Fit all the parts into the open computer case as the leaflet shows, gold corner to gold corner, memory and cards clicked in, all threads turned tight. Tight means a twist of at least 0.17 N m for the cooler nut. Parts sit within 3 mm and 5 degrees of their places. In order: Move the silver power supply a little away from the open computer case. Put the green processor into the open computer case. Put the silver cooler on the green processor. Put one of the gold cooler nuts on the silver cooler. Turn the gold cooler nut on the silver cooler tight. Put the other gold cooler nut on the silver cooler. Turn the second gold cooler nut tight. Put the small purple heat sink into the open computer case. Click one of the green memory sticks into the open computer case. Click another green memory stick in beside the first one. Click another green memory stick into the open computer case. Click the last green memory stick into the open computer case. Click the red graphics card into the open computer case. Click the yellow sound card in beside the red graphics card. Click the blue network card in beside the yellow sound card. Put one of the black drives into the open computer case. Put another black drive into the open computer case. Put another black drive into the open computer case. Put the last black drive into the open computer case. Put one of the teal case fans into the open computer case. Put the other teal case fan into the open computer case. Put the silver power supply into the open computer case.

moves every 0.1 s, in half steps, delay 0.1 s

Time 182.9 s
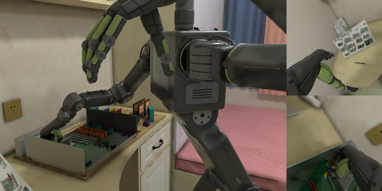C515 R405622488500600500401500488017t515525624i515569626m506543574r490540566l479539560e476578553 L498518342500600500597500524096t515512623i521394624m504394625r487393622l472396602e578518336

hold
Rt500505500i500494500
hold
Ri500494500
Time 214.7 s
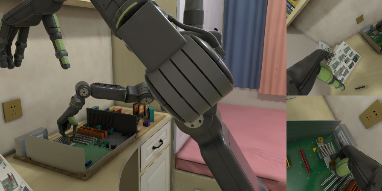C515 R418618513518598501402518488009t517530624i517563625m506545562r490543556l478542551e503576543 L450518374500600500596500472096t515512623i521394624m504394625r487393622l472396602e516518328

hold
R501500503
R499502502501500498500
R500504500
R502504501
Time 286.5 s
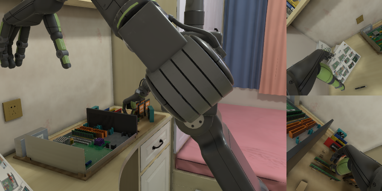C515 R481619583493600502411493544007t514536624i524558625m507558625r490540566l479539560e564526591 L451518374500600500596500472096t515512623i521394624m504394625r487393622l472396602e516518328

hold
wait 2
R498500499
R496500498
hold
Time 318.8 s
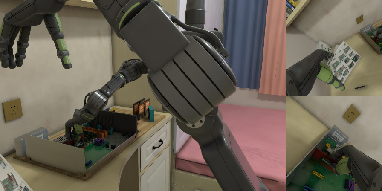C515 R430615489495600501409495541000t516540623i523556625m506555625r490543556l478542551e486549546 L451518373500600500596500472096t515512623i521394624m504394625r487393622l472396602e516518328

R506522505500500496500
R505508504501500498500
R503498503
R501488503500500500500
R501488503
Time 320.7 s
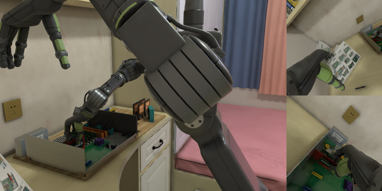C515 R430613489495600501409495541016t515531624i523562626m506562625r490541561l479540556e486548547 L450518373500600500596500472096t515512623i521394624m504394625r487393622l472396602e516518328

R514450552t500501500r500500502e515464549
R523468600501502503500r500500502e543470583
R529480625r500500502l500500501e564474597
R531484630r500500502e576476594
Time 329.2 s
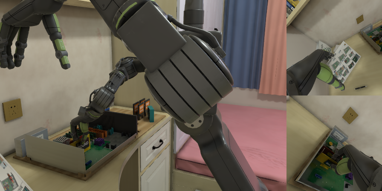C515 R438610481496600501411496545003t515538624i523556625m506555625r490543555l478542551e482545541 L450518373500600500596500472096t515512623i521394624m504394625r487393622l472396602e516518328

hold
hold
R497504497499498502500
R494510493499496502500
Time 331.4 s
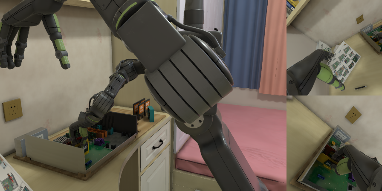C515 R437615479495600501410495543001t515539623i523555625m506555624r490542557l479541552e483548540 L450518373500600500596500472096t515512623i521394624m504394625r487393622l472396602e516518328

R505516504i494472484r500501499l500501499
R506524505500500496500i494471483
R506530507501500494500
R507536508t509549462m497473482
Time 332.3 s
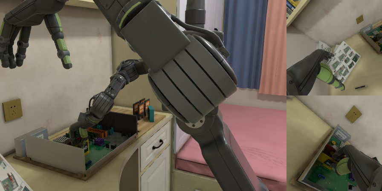C515 R437616479496600501410496543000t515539623i523555625m506555624r490543556l478542551e483549540 L451518373500600500596500472096t515512623i521394624m504394625r487393622l472396602e516518328

R503508503500500500500
R501498503
R501490503500500500500
R501488503
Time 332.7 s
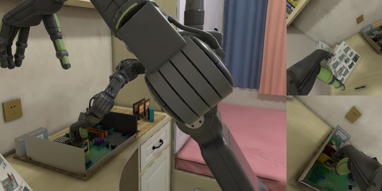C515 R437615479496600501410496543001t515539623i523555625m506555625r490543556l478542551e482548540 L450518373500600500596500472096t515512623i521394624m504394625r487393622l472396602e516518328

hold
hold
Rt504530485i497485493m499485492
Rt500499500i500499500m500499500
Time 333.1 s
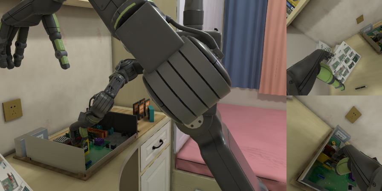C515 R437615479496600501410495543001t516539623i523555625m506555625r490543556l478542551e482548540 L450518373500600500596500472096t515512623i521394624m504394625r487393622l472396602e516518328

Rt500498500i500502500m502502500
Rt501497500i500504500m503504500
Rt500496500i500506500m501506500r500499502l500499501
Rr500500504l501497503
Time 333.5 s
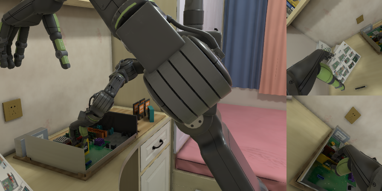C515 R437614480495600501410495543007t515535624i523557625m506557625r490543556l478542551e482547540 L450518374500600500596500472096t515512623i521394624m504394625r487393622l472396602e516518328

Rr500499504l500499504
Rt500499501r500498506l500499503
R503484499r500498505l500499505
R504456502r500499504
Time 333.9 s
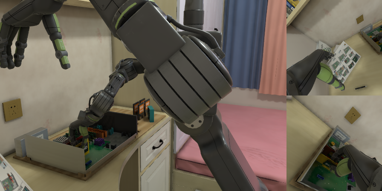C515 R437614480496600501410495543015t515531624i523562625m506562625r490541562l478540555e482547540 L450518373500600500596500472096t515512623i521394624m504394625r487393622l472396602e516518328

R505446528l501499504
R507458576r500500502e520464566
R508474613e541464593
R509484629501500503500e558470601
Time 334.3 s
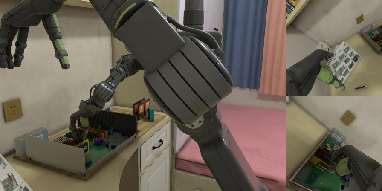C515 R437605487495600501410495543015t515532625i523562625m506562625r490540565l479539559e484541548 L450518373500600500596500472096t515512623i521394624m504394625r487393622l472396602e516518328

R510488632e568474597
R511488630e577472592
R512486628e584474582
R511486630502502501500e588476573
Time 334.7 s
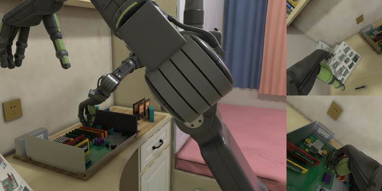C515 R439602516494600502410494543015t515532625i523562625m506562625r490540566l479539560e499535570 L450518374500600500596500472096t515512623i521394624m504394625r487393622l472396602e516518328

R510488632e588474562
R510490632e589480551
R510488632501500503500e587482541
R510490632e580484532
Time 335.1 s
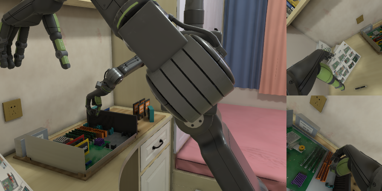C515 R441600544494600502410493543015t515532625i523562625m506562625r490540566l479539560e519530584 L450518373500600500596500472096t515512623i521394624m504394625r487393622l472396602e516518328

R511496630e574488525
R511502630501502503500e562492517
R510514628e543494511
R508526622
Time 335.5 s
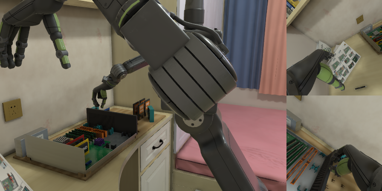C515 R443600577492600503411492544015t515532625i523562625m506562625r490540566l479539560e537526590 L451518374500600500596500472096t515512623i521394624m504394625r487393622l472396602e517518328

R510532610
R508532589501500503500
R507526562
R505520537
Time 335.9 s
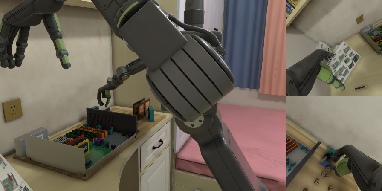C515 R445606597491600503411491544015t515532625i523562625m506562625r490540566l479539560e540528591 L450518374500600500596500472096t515512623i521394624m504394625r487393622l472396602e516518328

R503512519
hold
hold
hold
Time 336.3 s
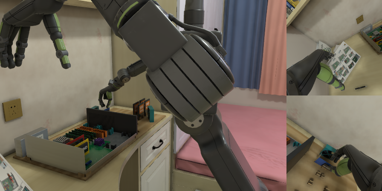C515 R445609603491600503411491544015t515532625i523562625m506562625r490540566l479539560e539529591 L450518374500600500596500472096t515512623i521394624m504394625r487393622l472396602e516518328

hold
hold
R501500498
hold
R501498498
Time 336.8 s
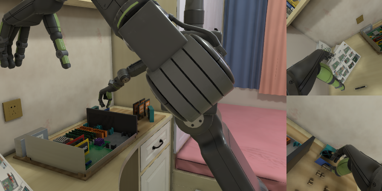C515 R445609603491600503411490544015t515532625i523562625m506562625r490540566l479539560e539529591 L450518374500600500596500472096t515512623i521394624m504394625r487393622l472396602e516518328

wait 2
R503514499500502500500
R503530499500504500500
R502534501
R502526501
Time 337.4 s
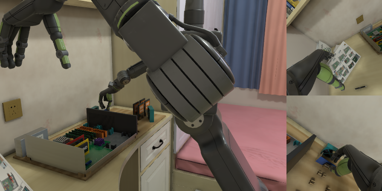C515 R445613602491600503411491545015t515532625i523562625m506562625r490540566l479539560e538530590 L451518374500600500596500472096t515512623i521394624m504394625r487393622l472396602e516518328

R502518501
R502512501
hold
R501500498
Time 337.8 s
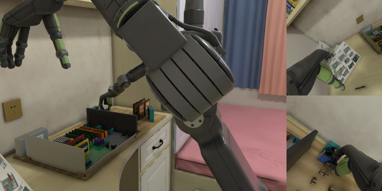C515 R445618603491600503411491545015t515532625i523562625m506562625r490540566l479539560e536533590 L450518374500600500596500472096t515512623i521394624m504394625r487393622l472396602e516518328

hold
hold
Rt500506500i500495500m500495500
hold
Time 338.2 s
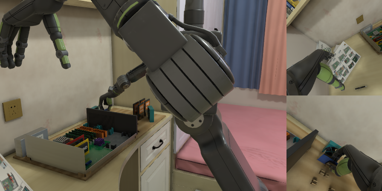C515 R445618603491600503411491545015t515532625i523562625m506561625r490540566l479539560e536533590 L450518374500600500596500472096t515512623i521394624m504394625r487393622l472396602e516518328

Ri500495500m500495500
Rt500505500i500495500m500497500
Rt500503499i500498499m500498499
Rt501509496i499496498m500495497r500500498l500501499
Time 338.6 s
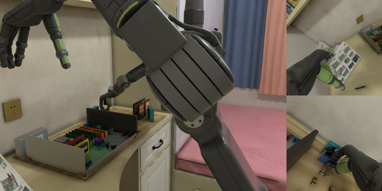C515 R445618603491600504411490545005t515537625i524557626m506557626r490540566l479539560e536533590 L450518374500600500596500472096t515512623i521394624m504394625r487393622l472396602e516518328

Rt501515494i499494497m500492496r500500497l500500497
Rt501517494i498492497m499492496l501500497
Rm499492496r500500497l501500497
R503496499r500500497l501501497
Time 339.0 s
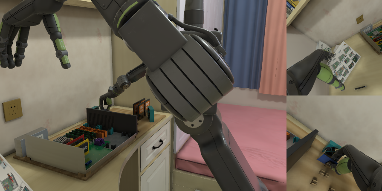C515 R445618603491600504411491545003t515538624i523556625m506557625r490540563l479539557e536533590 L450518374500600500596500472096t515512623i521394624m504394625r487393622l472396602e516518328

R502492501t502515494
R502478501r500500497l500500498
R503464499l500500498e505478504
R502452496r499500497l500500498
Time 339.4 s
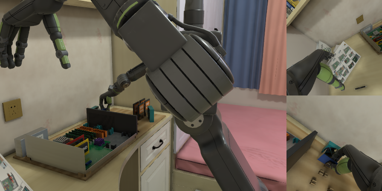C515 R445614603491600503411491545003t515539624i523557625m506556625r491540559l479540554e537531590 L450518374500600500596500472096t515512623i521394624m504394625r487393622l472396602e516518328

R501444492
R503424475
R503404455r500501499l500501499
R502402433
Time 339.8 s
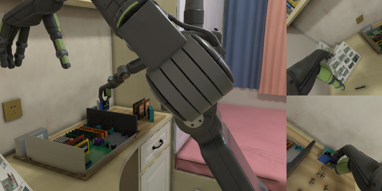C515 R445598597491600504411490545003t515539624i523557625m506556625r490540558l479540552e543525591 L450518374500600500596500472096t515512623i521394624m504394625r487393622l472396602e516518328

R502410413499500497500
R503436396r500501499l500501499e487482499
R503464381e474484495
R500484373e453490492
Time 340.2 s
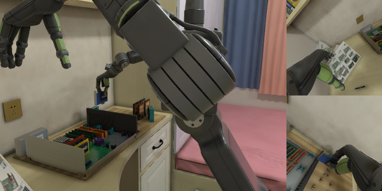C515 R446585579492600503411491546003t515539624i523557625m506556625r490541557l478541551e543522591 L451517374500600500596500472096t515512623i521394624m504394625r487393622l472396602e516518328

R500496373499500497500r500502499
R503502372
R503508372
R503510372498500499500e406504464
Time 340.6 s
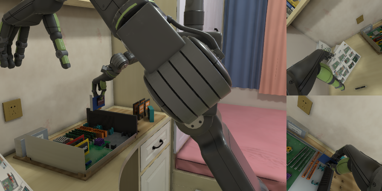C515 R446584550493600503411492546003t515539624i523557625m506556625r490543556l478542551e530521589 L450518374500600500596500472096t515512623i521394624m504394625r487393622l472396602e515519328

R503510372
R502510374499498497500
R504510375497498497500e402514431
R505510373e403516419
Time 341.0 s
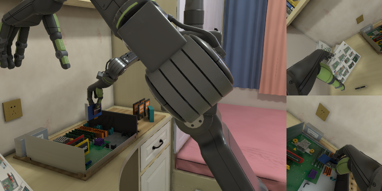C515 R446587518494600502411494545003t515539624i523557625m506556625r490543556l478542551e503524575 L450518374500600500596500472096t515512623i521394624m504394625r487393622l472396602e516518328

R504512375498500499500e408518408
R503520376e416524398
R503528381
R505546392499500497500
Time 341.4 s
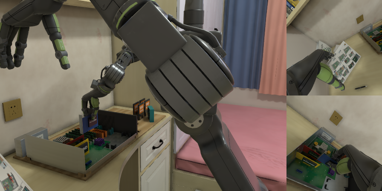C515 R447592491495600502411495545003t515539624i523557625m506556625r490543556l478542551e485530553 L450518373500600500596500472096t515512623i521394624m504394625r487393622l472396602e516518328

R505564408
R504568434e478546427
R504560458e490536449
R505544480e497528472
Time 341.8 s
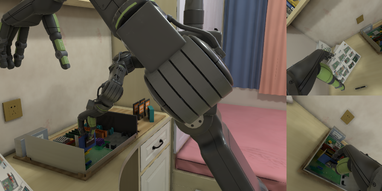C515 R447606475496600502411496546003t515539624i523557625m506556625r490543556l478542551e479540537 L450518373500600500596500472096t515512623i521394624m504394625r487393622l472396602e516518328

R504530495
R502512501
hold
hold
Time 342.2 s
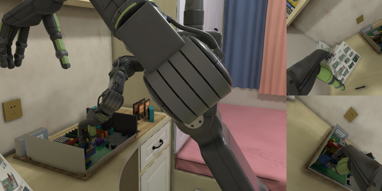C515 R447611474496600501411496545003t515539624i523557625m506556625r490543556l478542551e479543535 L450518374500600500596500472096t515512623i521394624m504394625r487393622l472396602e516518328

hold
hold
R503498503t500515495i499491497
R502498505
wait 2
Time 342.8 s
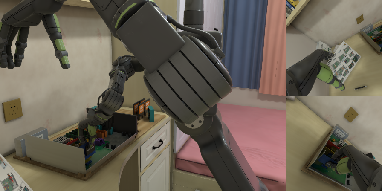C515 R447611474496600501411496545003t515538624i523556625m506556625r490543556l478542551e480543536 L450518373500600500596500472096t515512623i521394624m504394625r487393622l472396602e516518328

hold
R500502496499498502500
R498506490
R499506493
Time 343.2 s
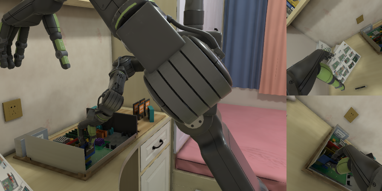C515 R447611474496600501411496545003t515538624i523556625m506556625r490543556l478542551e480543536 L450518373500600500596500472096t515512623i521394624m504394625r487393622l472396602e516518328

R501502498
R502502501
hold
R504502502
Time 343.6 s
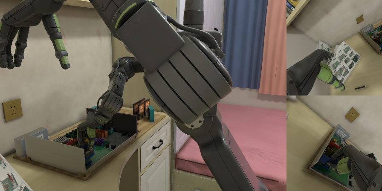C515 R446613473496600501411496545003t515538624i523556625m506556625r490543556l478542551e480544535 L450518373500600500596500472096t515512623i521394624m504394625r487393622l472396602e516518328

R502504501t502516494m500493497
R502504501
R502502501
R502502501
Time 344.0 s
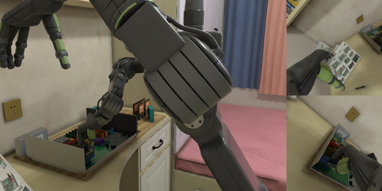C515 R446614473496600501411496545003t515538624i524556625m507557625r490543556l478542551e480545534 L450518373500600500596500472096t515512623i521394624m504394625r487393622l472396602e516518328

R504502502
hold
hold
hold
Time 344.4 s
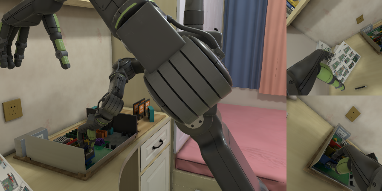C515 R447615473496600501411496545003t515538624i524556625m507557625r490543556l478542551e480545534 L450518373500600500596500472096t515512623i521394624m504394625r487393622l472396602e516518328

Rt504529486i497485493m498485492r500499501l500500501
R501500503t507545470i495476487m498477486
R503504503t510551461i494472483m498473482
R505508504499500497500t510551460i494471483m500473482
R505514504500500496500r499501499
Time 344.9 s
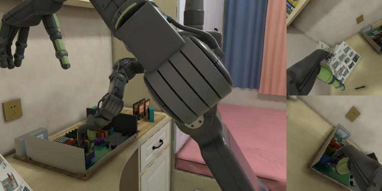C515 R447615473495600501411496545001t516540624i523556625m506556625r490542557l478542551e480546534 L450518373500600500596500472096t515512623i521394624m504394625r487393622l472396602e516518328

R506522505t509550461l501500499
R508526506500500496500
R507532508501500494500t509550460m498472481
hold
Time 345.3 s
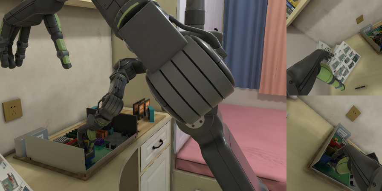C515 R447615473496600500410496544000t516540623i523556625m506556625r490543556l478541551e480546535 L451518373500600500596500472096t515512623i521394624m504394625r487393622l472396602e516518328

hold
hold
R506518507501500498500e500502496
R505506504
R503496503500500500500
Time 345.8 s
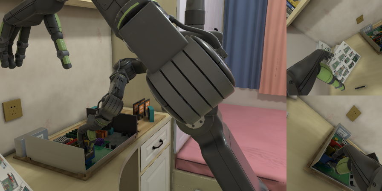C515 R447615473496600501410496544001t516540623i523556625m506556625r490543556l478541551e480546534 L451518373500600500596500472096t515512623i521394624m504394625r487393622l472396602e516518328

R501488503
R501488503
hold
hold
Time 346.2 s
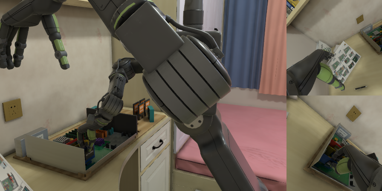C515 R447615473496600501410496544001t516540623i523556625m506556625r490543556l478541551e480545535 L450518374500600500596500472096t515512623i521394624m504394625r487393622l472396602e516518328

Rt504530485i497485493m499485492
Rt500499500i500499500m500499500
Rt500498500i500502500m499502500
R502490501t499497500i500504500m498504500
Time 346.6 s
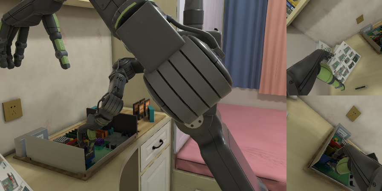C515 R447615473496600501410496544004t516537624i523557625m508556626r490543556l478541551e480545535 L450518374500600500596500472096t515512623i521394624m504394625r487393622l472396602e516518328

Rt499495499i500506499m499505499r500499502l500499501
Rt499495500i500505500m500505500r500500504l500498505
Ri500502500m500502500r500499505
Rt500499501r501497505
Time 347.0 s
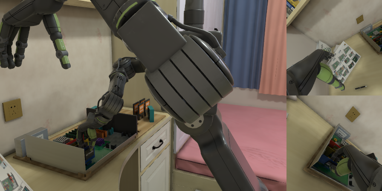C515 R447614473496600501410496544015t515532624i523562625m506562625r490543559l478540554e480545535 L450518373500600500596500472096t515512623i521394624m504394625r487393622l472396602e516518328

R502484501r500497504
R504456502r500498503l501500502
R510446526r500501503e499466526
R523458570r500500502e516464567
